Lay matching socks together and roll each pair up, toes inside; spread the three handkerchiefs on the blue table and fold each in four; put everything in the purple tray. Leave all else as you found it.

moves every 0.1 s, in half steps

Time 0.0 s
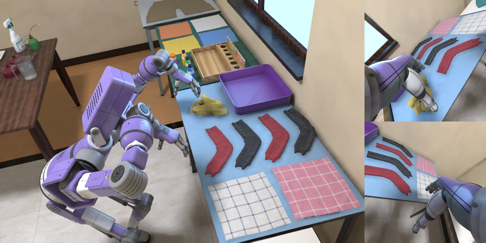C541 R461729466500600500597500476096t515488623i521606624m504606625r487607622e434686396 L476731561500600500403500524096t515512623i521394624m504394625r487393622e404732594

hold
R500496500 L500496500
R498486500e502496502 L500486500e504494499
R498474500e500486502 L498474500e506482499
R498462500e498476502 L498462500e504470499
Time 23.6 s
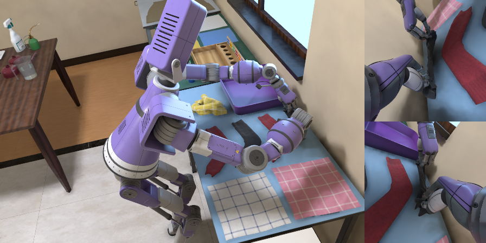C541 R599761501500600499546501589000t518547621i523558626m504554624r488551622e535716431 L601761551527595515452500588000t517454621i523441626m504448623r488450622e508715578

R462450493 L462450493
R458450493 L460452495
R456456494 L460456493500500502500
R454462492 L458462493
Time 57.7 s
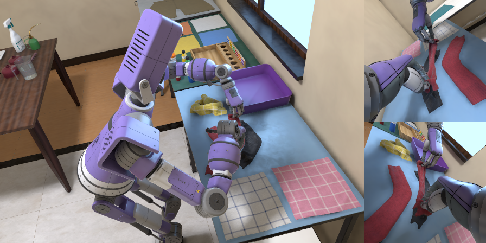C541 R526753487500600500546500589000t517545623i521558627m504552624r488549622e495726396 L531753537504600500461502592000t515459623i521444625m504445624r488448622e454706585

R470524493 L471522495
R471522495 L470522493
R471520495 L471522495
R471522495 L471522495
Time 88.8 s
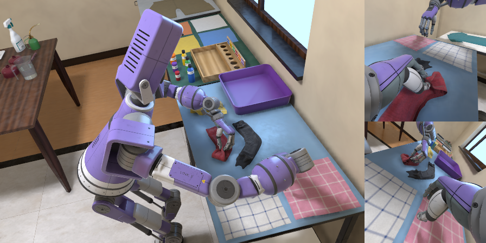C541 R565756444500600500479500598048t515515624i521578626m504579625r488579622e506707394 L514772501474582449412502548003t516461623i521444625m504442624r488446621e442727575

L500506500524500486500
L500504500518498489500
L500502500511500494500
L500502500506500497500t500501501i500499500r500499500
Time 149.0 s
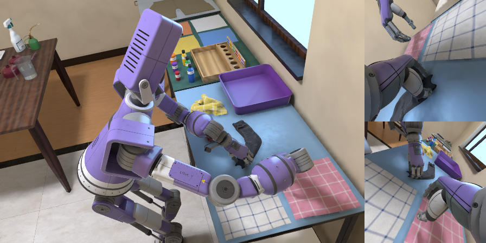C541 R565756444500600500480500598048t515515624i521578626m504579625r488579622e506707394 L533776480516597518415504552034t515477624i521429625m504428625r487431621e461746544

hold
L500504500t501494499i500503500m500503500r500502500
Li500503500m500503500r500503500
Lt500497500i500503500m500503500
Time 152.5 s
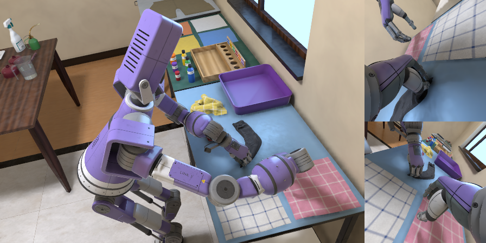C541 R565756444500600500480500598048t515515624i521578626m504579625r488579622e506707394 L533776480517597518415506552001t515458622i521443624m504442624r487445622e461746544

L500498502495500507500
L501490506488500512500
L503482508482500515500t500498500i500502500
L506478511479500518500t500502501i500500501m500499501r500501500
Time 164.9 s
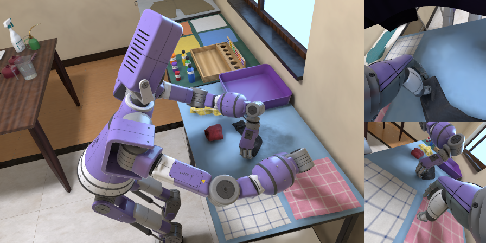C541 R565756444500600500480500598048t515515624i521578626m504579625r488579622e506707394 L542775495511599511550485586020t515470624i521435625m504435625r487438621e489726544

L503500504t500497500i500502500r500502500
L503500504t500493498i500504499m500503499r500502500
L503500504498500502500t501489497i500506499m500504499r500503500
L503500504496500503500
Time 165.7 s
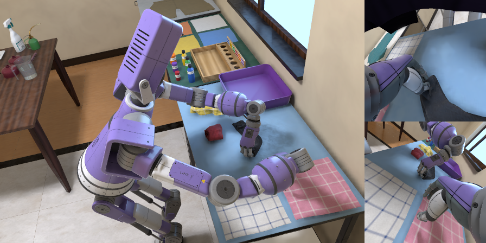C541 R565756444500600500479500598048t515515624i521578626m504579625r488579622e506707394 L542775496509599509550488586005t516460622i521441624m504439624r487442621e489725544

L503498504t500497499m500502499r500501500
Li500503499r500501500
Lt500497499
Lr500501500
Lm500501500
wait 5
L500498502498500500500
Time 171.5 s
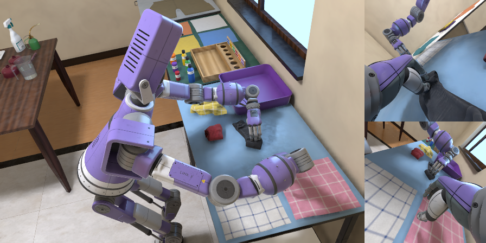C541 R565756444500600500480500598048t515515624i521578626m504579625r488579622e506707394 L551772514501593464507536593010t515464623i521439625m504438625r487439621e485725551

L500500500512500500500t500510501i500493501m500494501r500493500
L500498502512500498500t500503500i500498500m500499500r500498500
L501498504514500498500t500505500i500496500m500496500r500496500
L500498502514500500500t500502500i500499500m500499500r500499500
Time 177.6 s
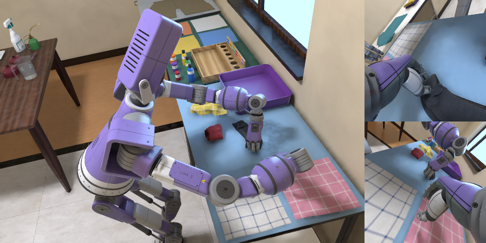C541 R565756444500600500479500598048t515515624i521578626m504579625r488579622e506707394 L550775505509599515529483594019t515469624i521435625m504435625r487437622e490722547

L501504506
L501504504498500502500t501492498i500504499r500502500
L501504504496500501500t501494498i500504499m500503500r500503500
L501502504496500501500
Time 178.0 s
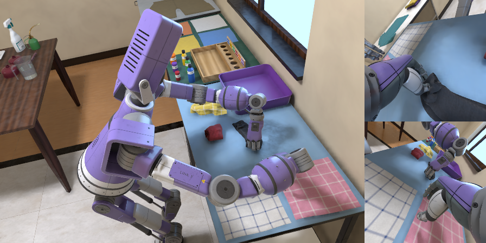C541 R565756444500600500479500598048t515515624i521578626m504579625r488579622e506707394 L550775505508599513529485595009t515463622i521439624m504438624r487440622e490722548

L499502506
L501502506498500502500t501496499
Lm500502500r500501500
Li499502500
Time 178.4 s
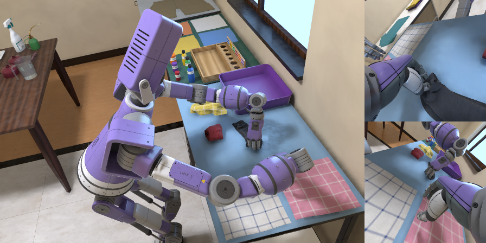C541 R565756444500600500480500598048t515515624i521578626m504579625r488579622e506707394 L550775506507599512529487595006t515461622i521440624m504440625r487442622e490722548

Lt501497500r500501500
Lt501496499i500503499m500502499r500501500
Li500503499r500502500
Lt501496499m500502499
Li500503500
hold
Lt501496499
Lt501495499i500503499m500502500r500501500
Lm500503500
L500498500498500500500i500504499
L500494502494498501500r500501500
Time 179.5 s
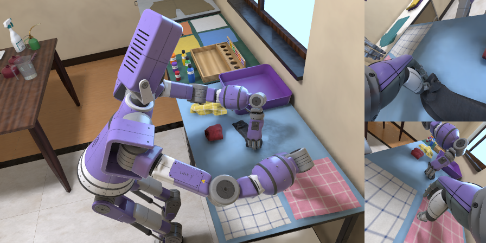C541 R565756444500600500480500598048t515515624i521578626m504579625r488579622e506707394 L550774506507599511529487595004t515460623i521442624m504441625r487444622e490722548

L503486504491496504500t501494498m500503499
L503480508487494504500i499504499r500502500
L503476508485492505500
L504476511483490505500
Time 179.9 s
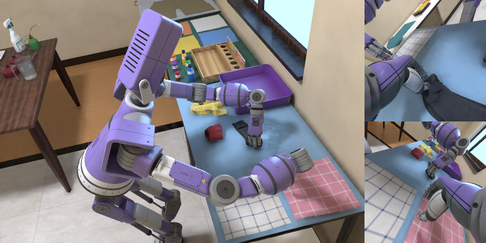C541 R565756444500600500479500598048t515515624i521578626m504579625r488579622e506707394 L551771507504600502525496597003t515460622i521442625m504442625r487446622e489722549

L502478514480488504500i500505498
L501480516478484504500
L500482520478480504500
L498482523478478504500
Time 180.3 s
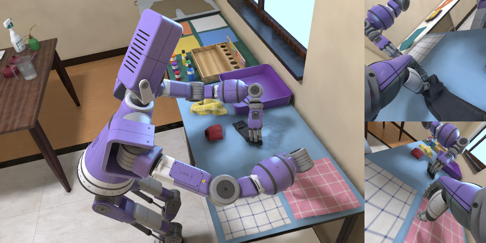C541 R565756444500600500480500598048t515515624i521578626m504579625r488579622e506707394 L551767509502599490516510598003t515460622i521442625m504442625r487446622e486722553

L496488525478478502500e473506529
L497492527478480502500
L497498527480480502500
L497502527482478499500
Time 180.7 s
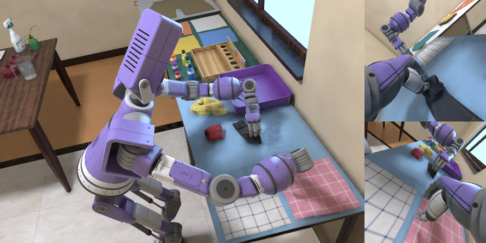C541 R565756444500600500479500598048t515515624i521578626m504579625r488579622e506706394 L550764514504596473500527596002t515460622i521442624m504443625r487446622e480724558

L497502529484476499500
L495504529484476499500
L493504528484480499500
L492506526486480499500
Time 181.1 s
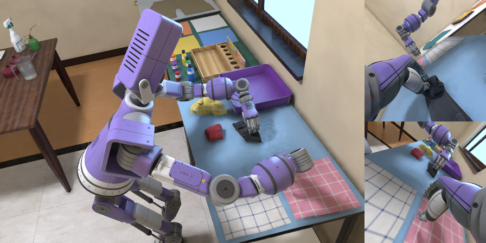C541 R565756444500600500480500598048t515515624i521578626m504579625r488579622e506707394 L550765520510592463485538591002t515460622i521442624m504443625r487446622e472727562

L494510521489482498500
L493514519493484497500
L493518518494486499500
L495520515494486499500
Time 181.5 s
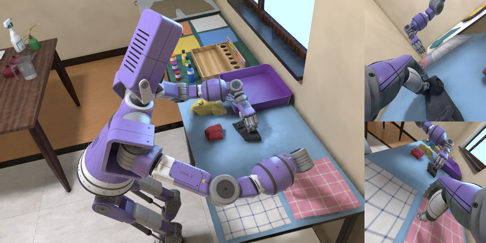C541 R565756444500600500480500598048t515515624i521578626m504579625r488579622e506706394 L548767524516590459474544586002t515460622i521442624m504443625r487446622e466730564

L496518511496490499500
L497512507498494498500
L498508502500496500500
hold
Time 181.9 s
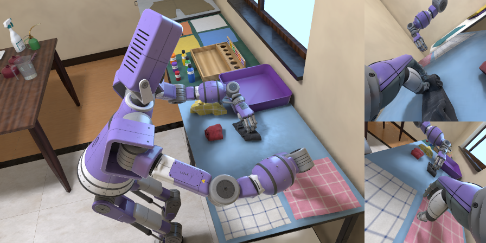C541 R565756444500600500480500598048t515515624i521578626m504579625r488579622e506706394 L548770526518589458470546584002t515460622i521442624m504443625r487446622e463732564

L500500500
hold
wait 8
L500502500
L500506502498498500500
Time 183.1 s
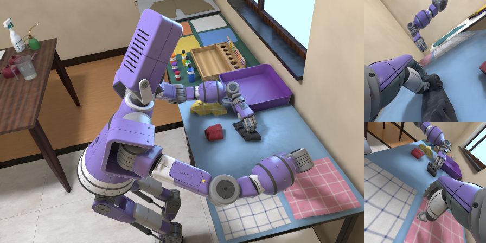C541 R565756444500600500480500598048t515515624i521578626m504579625r488579622e506706394 L548770526519589458470545584002t515460622i521442624m504443625r487446622e463732564

L498508502498496498500
L498506502
L498506502500498498500
L501506504498496500500
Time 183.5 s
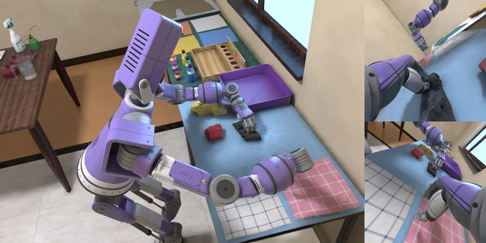C541 R565756444500600500480500598048t515515624i521578626m504579625r488579622e506706394 L548771526520588458468547583002t515460622i521442624m504443625r487446622e461732564

L500504502500498502500
L500502500504500501500
L500500500507500503500t501495499
L498500500509500505500i500503499
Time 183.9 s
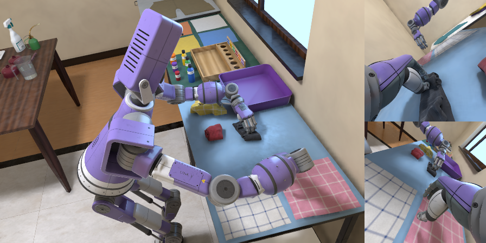C541 R565756444500600500480500598048t515515624i521578626m504579625r488579622e506706394 L548772527519590460467544583002t514460623i521442624m504443625r487446622e461732564

L500498502513500504500t501498500i500502500m500501500r500498500
L500498502513500504500t501504501i500498500m500498500r500494500
L500500502513500504500t500510502i500494501m500494501r500492499
L498500500513500506500t500508501i500497500m500496500r500494500
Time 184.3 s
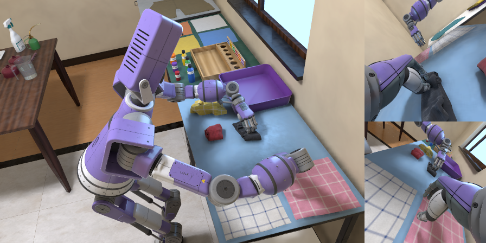C541 R565756444500600500480500598048t515515624i521578626m504579625r488579622e506706394 L547772527516594469466535587012t515465624i521439625m504439625r487440621e462730566

L498498500513500506500t500511501i500492501m500493500r500491500
L500498502513500504500t500503500i499497500m500498500r500497500
L500498502513500504500t500506500i499491500m500494500r500493500
L498500502511500506500t500502500i500498500m500498500r500498500
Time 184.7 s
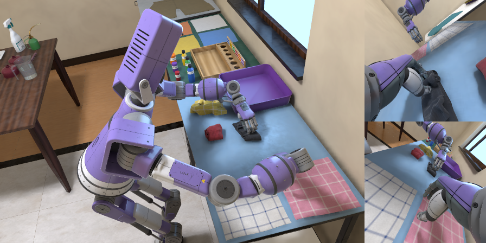C541 R565756444500600500480500598048t515515624i521578626m504579625r488579622e506706394 L547771528513597478464526590024t515472624i521432625m504434625r487433621e463728567

L498498502511500506500t500505500i500494500m500495500r500495500
L498498502513500504500t500503500i500499500m500498500r500498500
L500498502513500504500t500504500i500497500m500496500r500496500
L500498502513500504500i500499500
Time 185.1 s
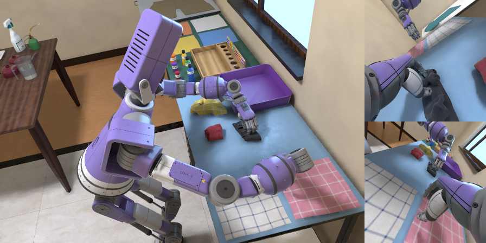C541 R565756444500600500479500598048t515515624i521578626m504579625r488579622e506706394 L547771529510598485464518592031t515476624i521429625m504430625r487430621e464727568

L500498502513500506500t500504500i500497500m500496500r500496500
L500496500511500506500i500498500r500498500
L500494498511500504500t500504500i500496500m500497500r500497500
L500488498509500503500e508486509
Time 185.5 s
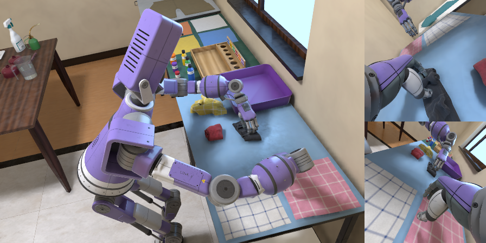C541 R565756444500600500479500598048t515515624i521578626m504579625r488579622e506706394 L547770529506600494463508593039t514480624i521426625m504426625r487426622e466725568

L500476498t501503500i500497500m500497500r500497500
L500464498502500502500
L501466496504500501500t500502500m500498500r500497500
L503476493507500503500i500499500
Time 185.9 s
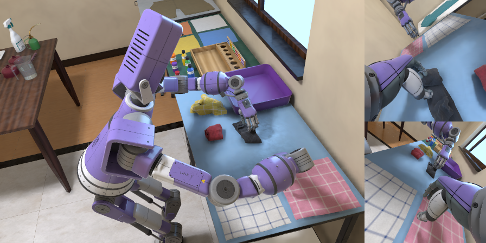C541 R565756444500600500480500598048t515515624i521578626m504579625r488579622e506707394 L547764528505600498463504593044t515483624i521423625m504424625r487423622e467722570

L506484487509500505500
L507488482511500506500t500501500
L508492478513500506500
L508494478513500504500
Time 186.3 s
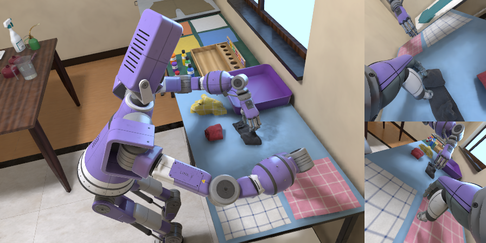C541 R565756444500600500480500598048t515515624i521578626m504579625r488579622e506707394 L548762525501600506463495593045t515483624i521423625m503423625r487422621e472720568

L507496482509500503500
L506498487504500501500
L503500493502500502500
hold
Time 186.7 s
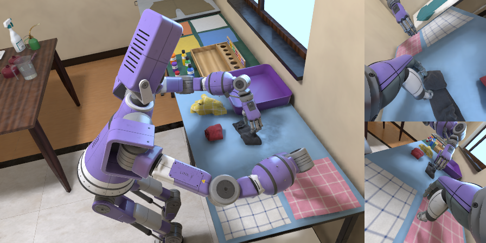C541 R565756444500600500479500598048t515515624i521578626m504579625r488579622e506707394 L549761523500600509463491593046t515484624i521423625m503423625r487422621e475720566

L500500500
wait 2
L501500494502504500500
L502502487502510500500m501499500
L504504475504516501500
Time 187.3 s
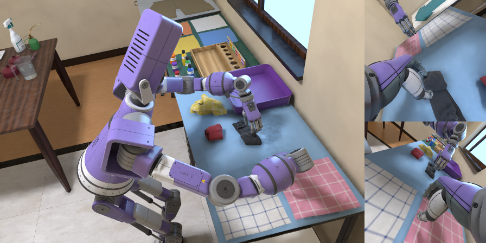C541 R565756444500600500480500598048t515515624i521578626m504579625r488579622e506707394 L549762522500599510466491594046t515484624i521423625m504423625r487422621e476720566

L504506467508522501500m500499500
L506508464510526500500
L506512466508528501500t500501500i500499500
L505514471509528503500
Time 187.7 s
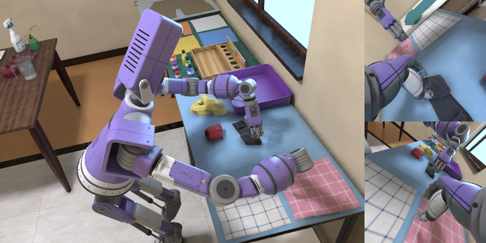C541 R565756444500600500480500598048t515515624i521578626m504579625r488579622e506707394 L550763515502599516483485597046t515484624i521423625m504422625r487422621e482720560

L503516473511528502500
L504516479510528500500
L501520486508526501500
L501522492506522501500
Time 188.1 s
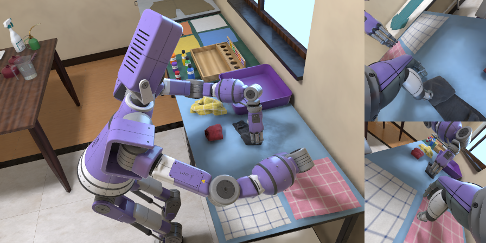C541 R565756444500600500479500598048t515515624i521578626m504579625r488579622e506707394 L551767511505598522502478598047t515484624i521422625m504422625r487422621e487720554

L499524496506514501500t500499500r500501500
L500526498504508499500t500495500i500503500m500502500r500504500
L500528502500502500500t500498500i500502500r500502500
L501524504490500500500t500497500m500501500r500505500
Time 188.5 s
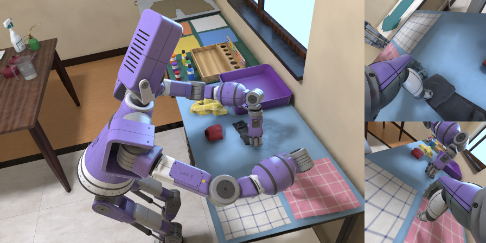C541 R565756444500600500479500598048t515515624i521578626m504579625r488579622e506707394 L551772511506597524509476597043t515482624i521424625m504424625r487425622e488721552

L501516504484500501500t501493499i500504499m500503499r500505500
L501510506484500501500t500498500i500501500m500501500r500503500
L501504504488500502500t500495500i500503500m500502500r500503500
L500502502492500501500t500504501i500499501m500500501r500496500
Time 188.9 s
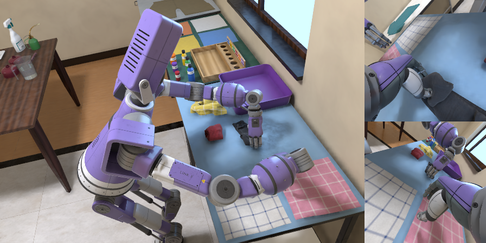C541 R565756444500600500479500598048t515515624i521578626m504579625r488579622e506707394 L551775511505599515509485598038t515478624i521426625m504425625r487428622e486722553

hold
Lt500505500i500499500
hold
hold
hold
